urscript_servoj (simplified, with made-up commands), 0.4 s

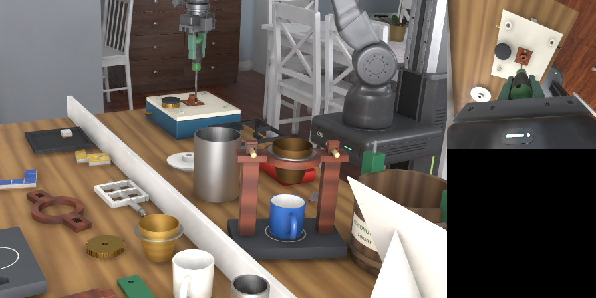R joints 35 35 77 0 68 -148, 444 -355 1010, 0 0 -100, -92 -39 1, 33. Torso joints 453. Base. Camera 1314 1323 1403, -47 -81 -34, -87 49 4
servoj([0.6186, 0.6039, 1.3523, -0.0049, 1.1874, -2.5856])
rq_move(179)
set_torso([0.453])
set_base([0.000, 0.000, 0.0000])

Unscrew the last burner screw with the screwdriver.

servoj([0.6185, 0.5945, 1.3484, -0.0026, 1.1996, -2.6885])
rq_move(202)
